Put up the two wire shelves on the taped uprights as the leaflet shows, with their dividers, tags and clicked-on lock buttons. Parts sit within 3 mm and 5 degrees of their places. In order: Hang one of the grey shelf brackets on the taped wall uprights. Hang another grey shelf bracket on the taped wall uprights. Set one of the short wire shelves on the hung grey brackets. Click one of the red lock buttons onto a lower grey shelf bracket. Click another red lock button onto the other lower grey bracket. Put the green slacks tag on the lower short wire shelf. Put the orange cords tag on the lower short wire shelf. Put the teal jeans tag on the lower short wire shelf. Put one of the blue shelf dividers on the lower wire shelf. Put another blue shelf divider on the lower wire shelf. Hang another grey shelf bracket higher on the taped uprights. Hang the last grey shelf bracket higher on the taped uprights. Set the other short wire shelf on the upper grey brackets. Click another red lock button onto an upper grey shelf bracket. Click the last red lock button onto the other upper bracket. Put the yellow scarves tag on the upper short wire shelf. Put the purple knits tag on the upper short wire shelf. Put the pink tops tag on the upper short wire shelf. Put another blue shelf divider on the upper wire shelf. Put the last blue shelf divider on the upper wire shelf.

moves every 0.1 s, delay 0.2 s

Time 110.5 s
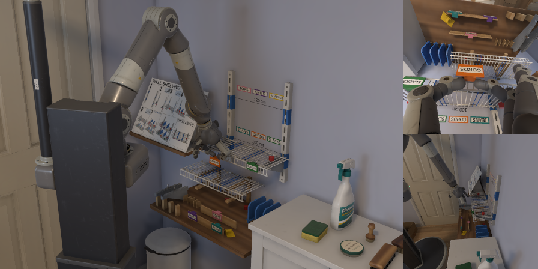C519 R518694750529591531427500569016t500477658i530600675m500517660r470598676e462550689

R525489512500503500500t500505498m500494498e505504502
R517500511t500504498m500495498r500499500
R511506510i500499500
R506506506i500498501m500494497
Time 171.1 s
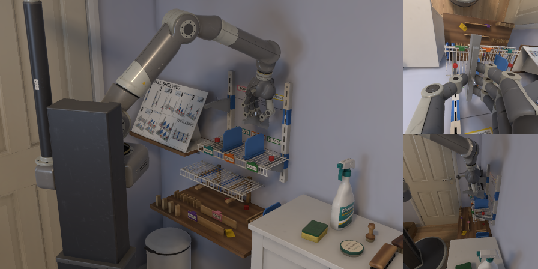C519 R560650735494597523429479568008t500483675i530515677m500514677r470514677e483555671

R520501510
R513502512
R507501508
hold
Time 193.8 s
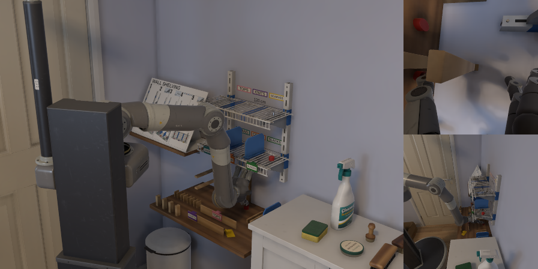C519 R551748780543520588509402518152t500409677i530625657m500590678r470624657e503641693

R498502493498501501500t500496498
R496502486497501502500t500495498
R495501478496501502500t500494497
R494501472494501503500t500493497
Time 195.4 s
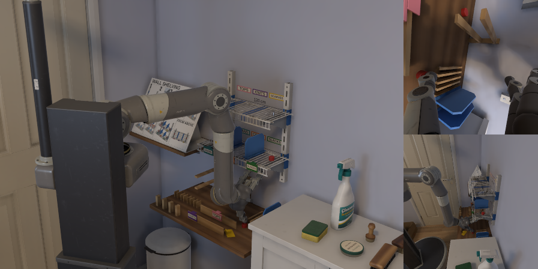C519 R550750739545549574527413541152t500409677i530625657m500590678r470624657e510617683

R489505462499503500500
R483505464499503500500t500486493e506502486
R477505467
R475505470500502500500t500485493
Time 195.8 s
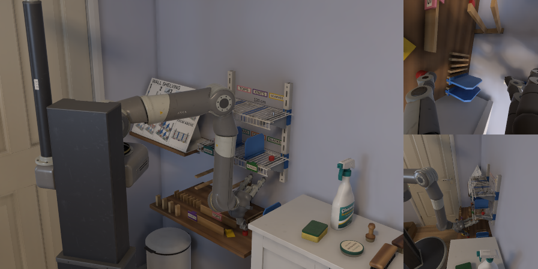C519 R546750723549549572528413541152t500409676i530625657m500590678r470624657e513617676

R478505476500502500500t500485492
R483505482500502500500t500484492
R489505490t500484491
Rt500483491
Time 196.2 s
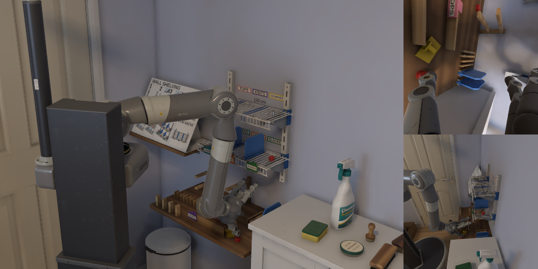C519 R538750714551549571528413540152t500410677i530625657m500590678r470624657e515618670

Rt500483490
Rt500483491
R499504499t500494496m500496500
R499498499t500509499m500488500
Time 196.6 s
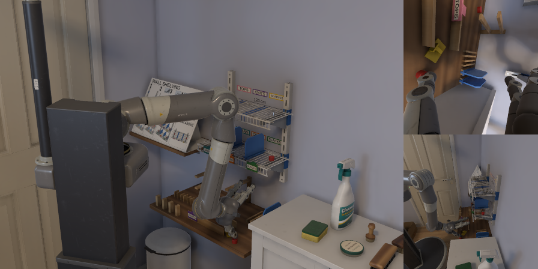C519 R537750713551549570529413540152t500409676i530625657m500590678r470624657e515618670

R499491500t500511500m500488500
R499483502500500500500t500513501m500489500
R499482502498500500500t500510500m500489499
R499489501496501501500t500508500m500489500
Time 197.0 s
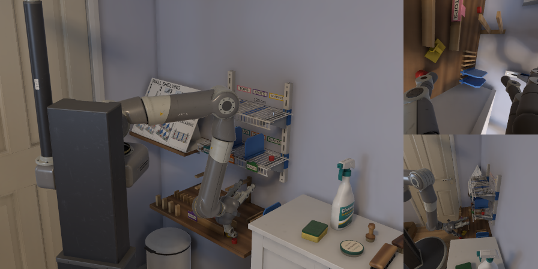C519 R537746713551550570529413540135t500419676i530625657m500577679r470624657e515614670

R499496500494501503500t500506500m500489500
R498500500493501503500t500507500m500488500
R497502499493501503500t500507500m500489500
R497503499493502504500t500508500m500488500
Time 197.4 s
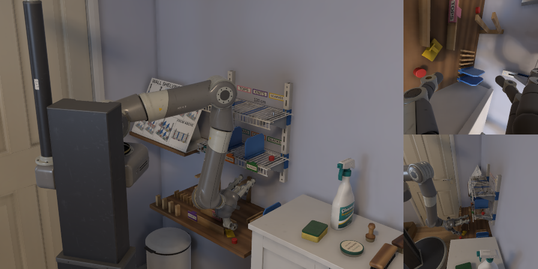C519 R536743713550557565533418547112t500427676i530625657m500562678r470624657e512606675

R498504498493502504500t500509500m500488500
R499504499493501503500t500509499m500488495
R498505499493501503500t500510499m500488489
R498505499493501504500t500510500m500487483
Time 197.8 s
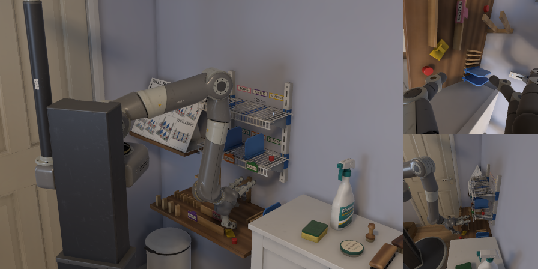C519 R535745712548565559537424553091t500435676i530625657m500549678r470624657e508601681

R498504498493501504500t500510500m500489487
R499504498493501504500t500510500m500489493
R498505499493500504500t500512493m500491498
R498505499493500504500t500512488m500494500
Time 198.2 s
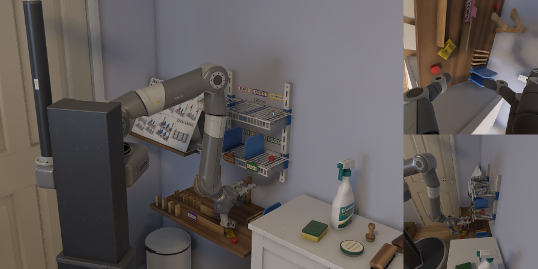C519 R534747711545573551542432560064t500446676i530625657m500533661r470624657e505598686

R498505498493501504500t500512484m500496500
R499505498493501504500t500512488
R499505499493501504500t500509493
R498505498494501504500t500507498
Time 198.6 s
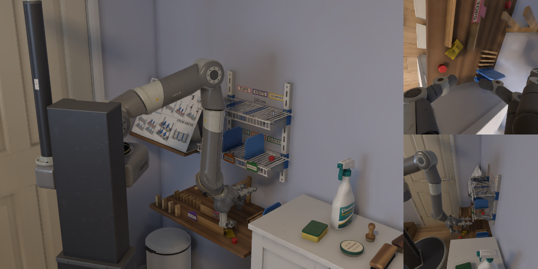C519 R533750711540581543547441566040t500462662i530625657m500525660r470624657e501595690

R498504498494500504500t500505500
R499504498493500505500t500493503m500499499
R499504498493500505500t500503500m500500499
R499505498494500505500m500501500
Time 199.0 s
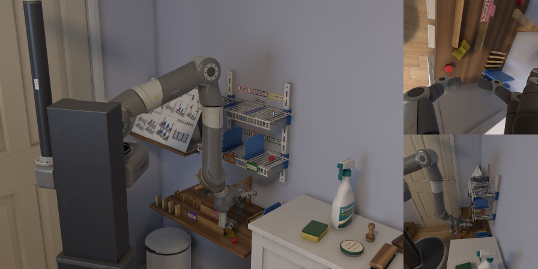C519 R533752710535587535550451571031t500470658i530625657m500524660r470624657e499594693

R499505498494501505500m500501501
R499504498494501505500
R499504498494500505500
R500504498494500505500
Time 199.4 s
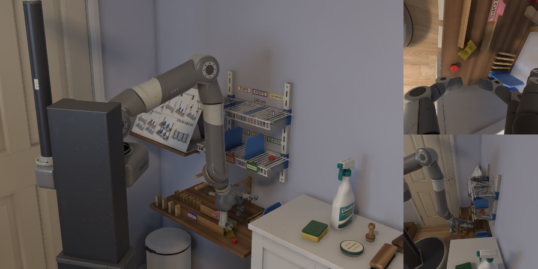C519 R532754709528592526554462575030t500472658i530625657m500525660r470624657e498593694

R499504498494500505500
R499504498494500505500
R499505498494500505500
R500505498495499505500
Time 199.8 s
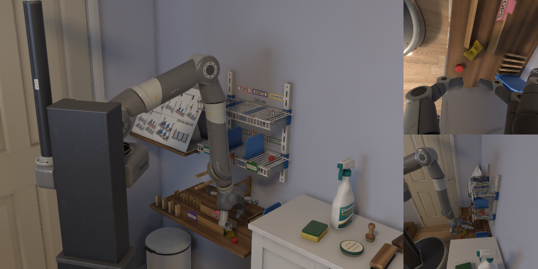C519 R531756707520596517557474578029t500473658i530625657m500525661r470624657e499593692

R501505497495499506500
R500505497495500506500
R501505498495500506500
R501506499495500506500
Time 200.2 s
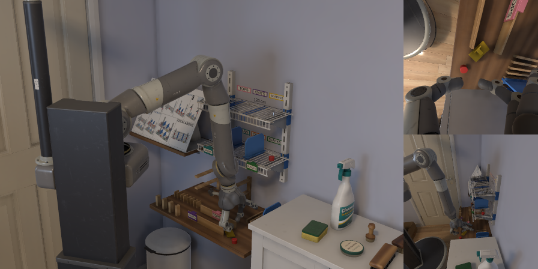C519 R531759706512599509558486580029t500473658i530625657m500525661r470624657e503595687

R501507498495500506500
R501510498496500506500
R501513498497499505500
R501515499
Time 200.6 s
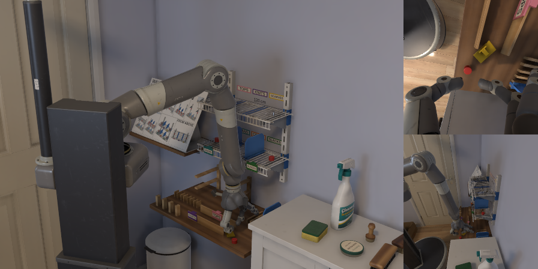C519 R531762705504600502559496581029t500473658i530625657m500525661r470624657e508599681

R500515500500500501500
R500509500
R500503500
hold
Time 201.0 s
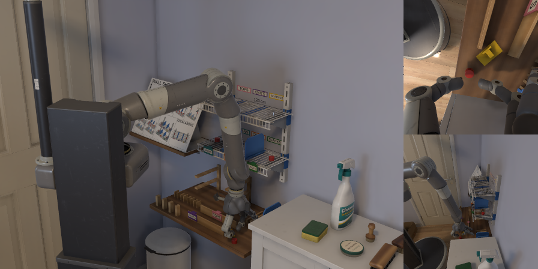C519 R532768705500600500559500581029t500473658i530625657m500525661r470624657e510606679

hold
R500504500
R499508500499500499500
R499511500e500510504
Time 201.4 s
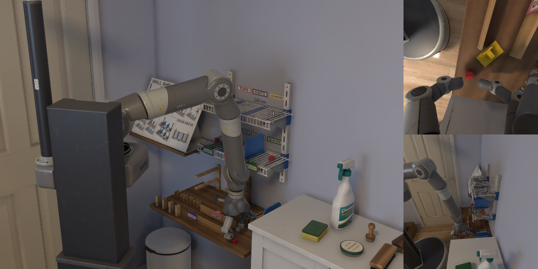C519 R532769705500600501559499581029t500473658i530625657m500525661r470624657e510606680

R499511501e502511500
R500511499e501510501
R501508500
R499505500
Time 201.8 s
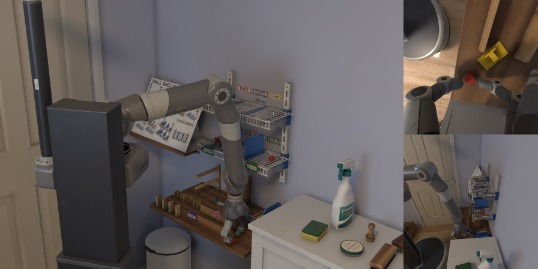C519 R532774705501600500559500581029t500473658i530625657m500525661r470624657e510611681

hold
R500500500
hold
Rt500503500m500495500
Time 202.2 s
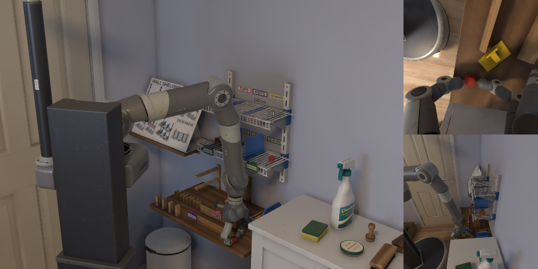C519 R532775705501600500559500581029t500473658i530625657m500525661r470624657e510612681

Rt500504500
R500501500m500494500
Rt500504500m500494500
Rm500494500
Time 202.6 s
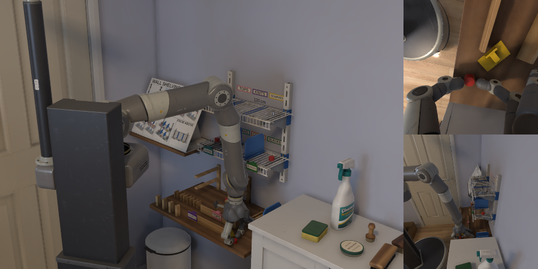C519 R532775705501600500559500581020t500476658i530625657m500520661r470624657e510612681

Rt500499499m500498498
Rt500501498i500498502m500495497r500496503
Ri500496503m500496497r500493505
R500499500t500504498i500495504m500495498r500493506
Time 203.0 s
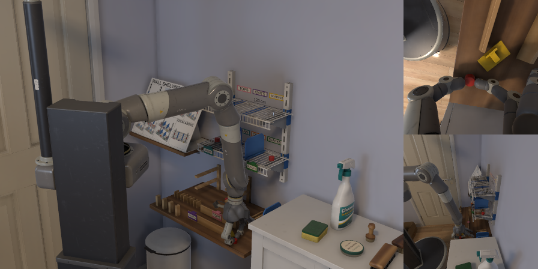C519 R532775705501600500559500581018t500476658i530624657m500517660r470623658e510612681

R500491500t500504499i500496503
R499482500i500494505r500496504
R499473501i500493505m500495498r500495504
R498466504499499499500t500504499i500493505m500494498r500497502
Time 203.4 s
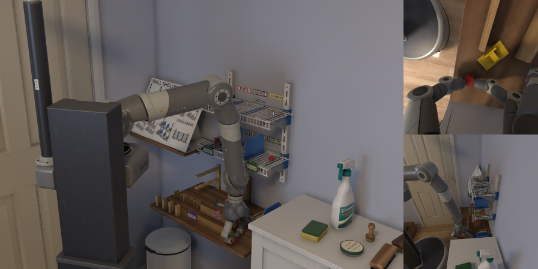C519 R531770705501600500559499581016t500477657i530617663m500516660r470616664e510608681

R493458508498496497500t500505498i500495503m500493497r500499500
R487452512497494495500t500506498i500494504m500492497r500498501
R483450514496493494500t500506497i500494504m500491496r500494504
R480451515495492494500t500507497i500493504m500490495r500492505
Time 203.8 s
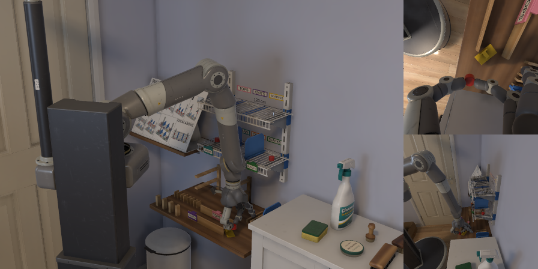C519 R529753708506600498554499584016t500478658i530610668m500516660r470613666e502591686

R479451516495492493500i500494503m500489495r500493504
R479451516496492493500t500508496i500494503m500488494r500494503
R479451515496492494500i500495503m500487494r500493504
R479451515497492495500t500509495i500495503m500486493r500493504
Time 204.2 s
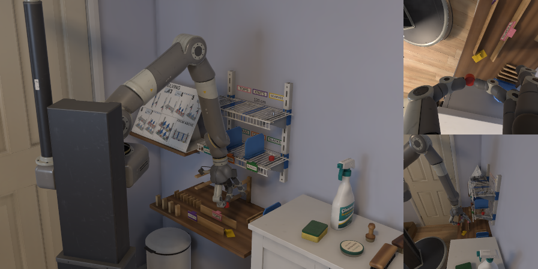C519 R520731715516598494544498590015t500478658i530602672m500516660r470604671e481571697

R480451515497492495500t500509496i500495502r500494503e462463492
R481451515497492495500e466466486
R482450517497492496500i500497501r500497501e469468482
R482450518498492498500e473471478
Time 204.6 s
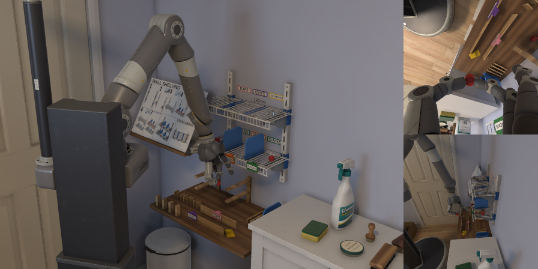C519 R511707722526596493531499595015t500478658i530596675m500516661r470597675e464554695

R484450518498492499500e478474474
R485451518498492500500
R486450519499492501500
R487450519500491501500
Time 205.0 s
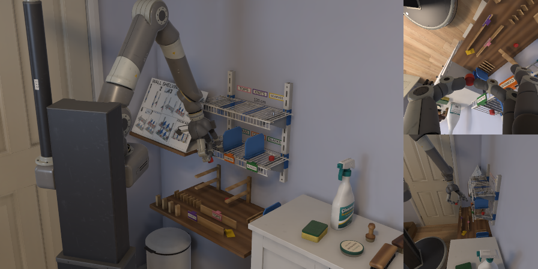C519 R503685730528596494518500598015t500478659i530595676m500516661r470595676e453542684

R488450519500491502500
R488450520500491503500
R489450520501491504500
R491450522502490505500
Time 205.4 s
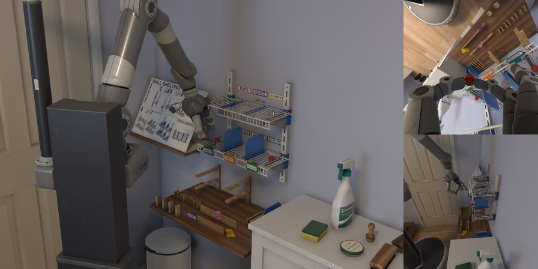C519 R498665738527596498506500600015t500478659i530595676m500516661r470595676e445535672

R497454526502490506500
R503460532501491506500
R511470541500492507500
R517479548499493507500
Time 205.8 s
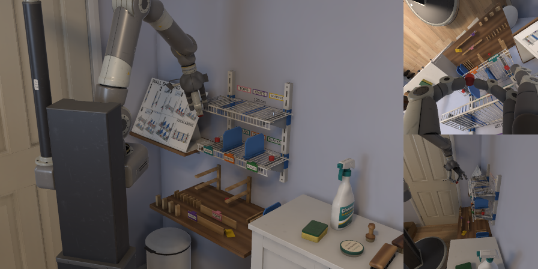C519 R497643751518598505490497599015t500478659i530595676m500516661r470595676e443533668

R521485550499494506500
R521488551499493506500
R520490549499493505500
R519491546499494504500
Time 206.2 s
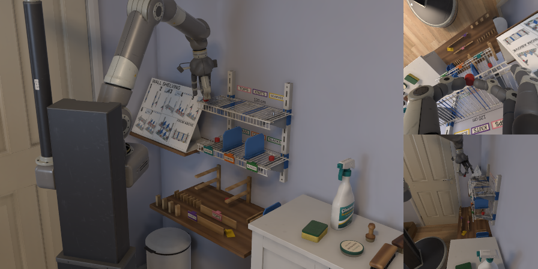C519 R505637773508600504480498598015t500478659i530595676m500516661r470595676e455542682

R516493541499495503500e516535540
R514496537499496502500e511536538
R512497534499496501500
R511501529499496501500
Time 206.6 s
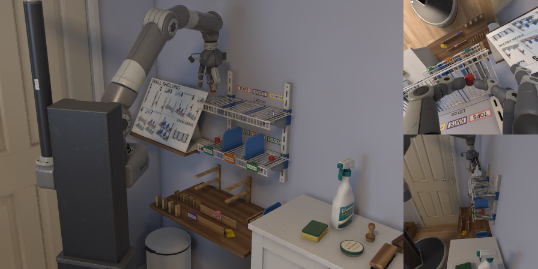C519 R511634788503600502473499596015t500478659i530595676m500516661r470595676e463558699

R510505523500497501500
R506510513
R502513505500500500500
R500509500
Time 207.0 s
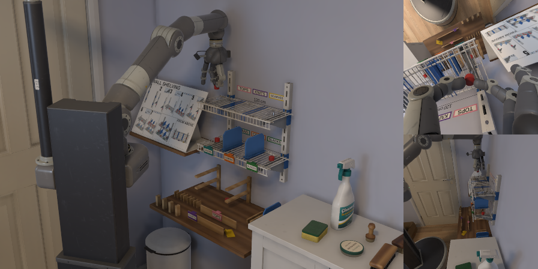C519 R515636798501600501469499595015t500478659i530595676m500516661r470595676e467572710

R501504500
hold
hold
R500504500
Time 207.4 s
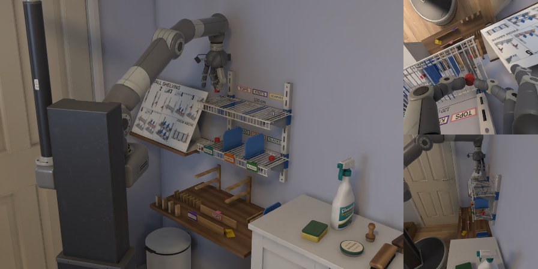C519 R515638798501600501469499595015t500478659i530595676m500516661r470595676e467573711

R501509501
R502512502
R501512501501500500500
R500510500
R500507500
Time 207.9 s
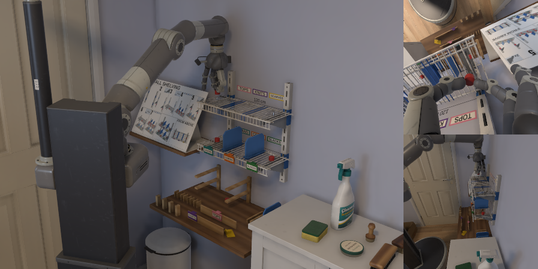C519 R516642799501600501469499595015t500478659i530595676m500516661r470595676e468574711

R500507500t500509495m500487494r500499501
R500507500
R501504500
hold
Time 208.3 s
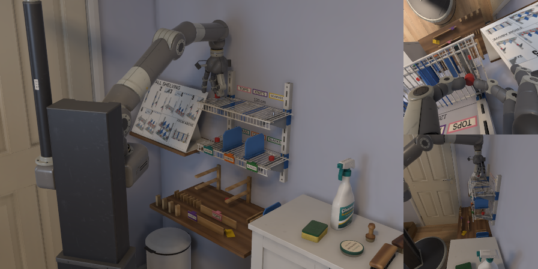C519 R516646799501600502469499595015t500478659i530595676m500516661r470595676e468573710

hold
R500502500t500516491i500504499m500477486r500504498
R500505500t500524484i500505498m500466474r500505497
R500507500t500527481i500501499m500461469r500503498
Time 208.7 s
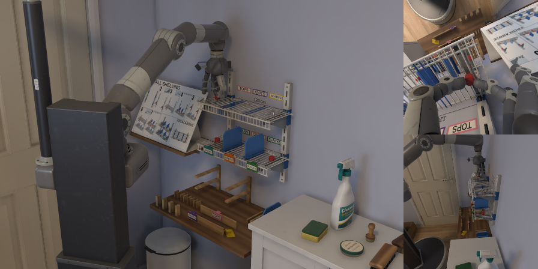C519 R516646799501600502469498595015t500478659i530595676m500516661r470595677e468574710

R500509501t500528480i500498501m500460468r500499500
R500511501i500497501
R501514501r500497501
R501516501499500500500t500527481i500498501m500459467r500498501
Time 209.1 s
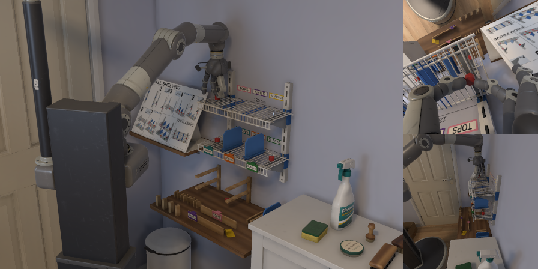C519 R516647799502600502469498595015t500478658i530597675m500517661r470597675e469573710

R501519501
R501521502
R501523502
R501524502
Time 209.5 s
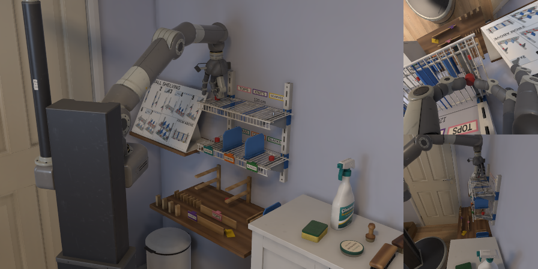C519 R516647798503600503469498595015t500479658i530595676m500517660r470595676e468573710

hold
hold
R501516501
R501510501
R501508501
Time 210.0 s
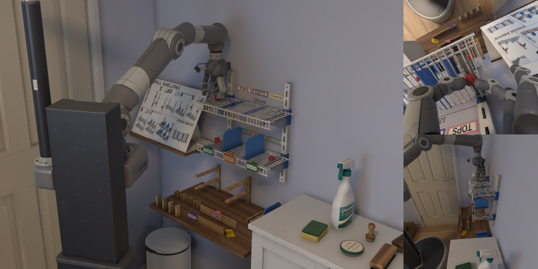C519 R516648799503600503469498595016t500478658i530595676m500517660r470595676e468573710

hold
hold
R501506501t500522487m500467477
R501504501t500508496m500487494
R501503501t500499500m500500501
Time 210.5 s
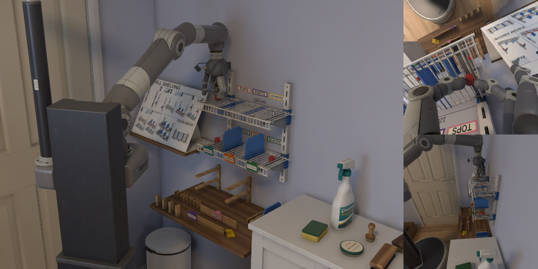C519 R516647799502600502469499595015t500478658i530595676m500516660r470595676e468574711

Rt500498500m500502500
Rt500497500m500504500
R501503500t500495500m500506500
Rt500493500i500514492m500508500r500514493
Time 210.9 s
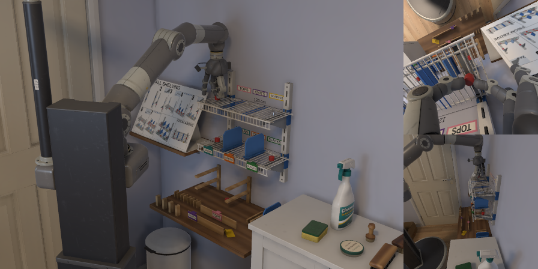C519 R516648799502600502469499595018t500476658i530595676m500517660r470595676e468574711

Rt500496500i500517491r500517491
Rt500500499i500517490m500503500r500516490
R500499500t500499500i500515490m500503500r500516489
R499493500t500492501i500513490m500511501r500513490
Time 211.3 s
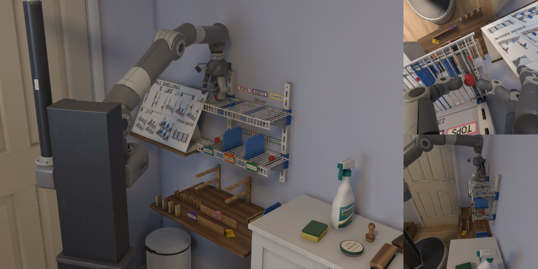C519 R516648799502600502469499595030t500472657i530612667m500525660r470612667e468574711

R498486499t500488508m500519513r500509493
R495482498501501499500t500479517i500505496m500524517r500503497
R490483496502501499500t500473516m500523513r500505496
R480490492503503500500t500470510i500501499m500525506
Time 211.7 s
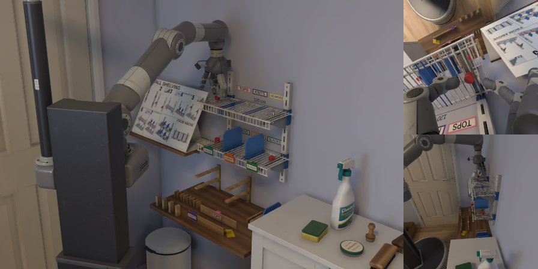C519 R515643799502600502470499595061t500460666i530623658m500544672r470621660e467572710

R470498488504504500500t500470504m500526502r500503497
R463505485505505499500t500472500m500527500
R460510484505506500500t500480500i500503497m500523499
R461518485506506500500
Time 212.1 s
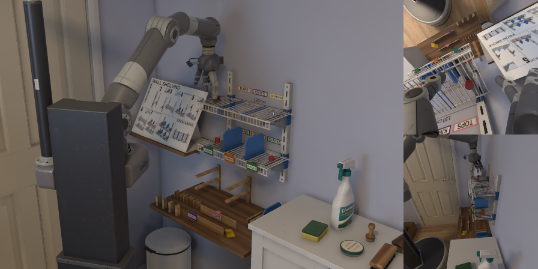C519 R501642793504600509476492597138t500419677i530622660m500580679r470625657e461557700

R465525486506506500500t500493500
R470531486506506501500t500495499
R475535486507506501500t500496499
R480538486507507500500
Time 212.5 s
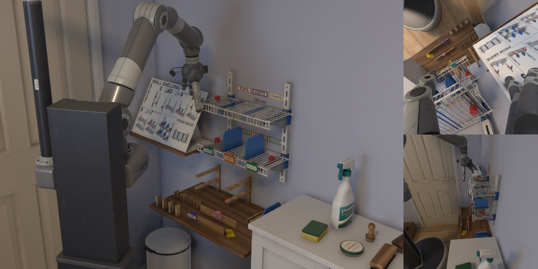C519 R487652789505598517485484598152t500410677i530622659m500591678r470625657e453546691

R483539485508507500500
R485541485508506500500
R488541484508506500500
R491542484508507501500
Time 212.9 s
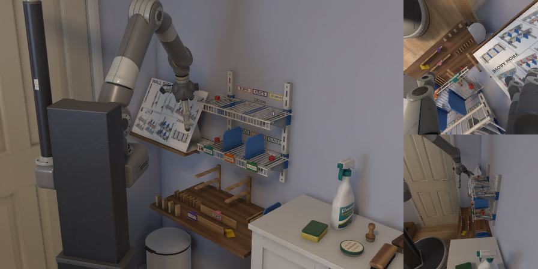C519 R479669782507596528495473596152t500407676i530622659m500590678r470625657e450544688

R495542483508508501500
R497542483508509501500
R497543482508509501500
R497543482508509500500
